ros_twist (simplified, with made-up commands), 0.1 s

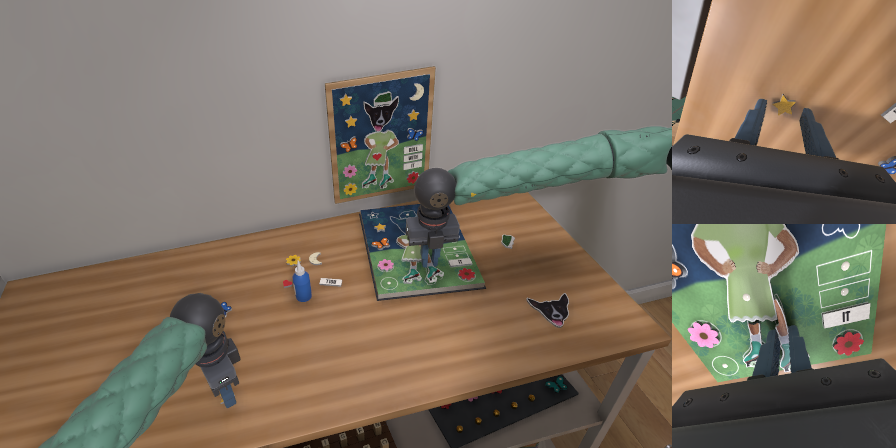R 748 14 41, 0 0 -100, -23 -97 0, 13. L 571 526 28, 0 0 -100, 96 27 0, 43. Base. Camera 5 417 835, 76 -19 -63, -29 -96 -7

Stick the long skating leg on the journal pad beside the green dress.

right_twist: {linear: {x: 0.006, y: 0.002, z: -0.027}, angular: {x: 0.00, y: 0.00, z: 0.00}}
right_gripper: {position: 0.009}
left_twist: {linear: {x: 0.000, y: -0.006, z: -0.031}, angular: {x: 0.00, y: 0.00, z: 0.00}}
left_gripper: {position: 0.043}
cmd_vel: {linear: {x: 0.000, y: 0.000}, angular: {z: 0.00}}
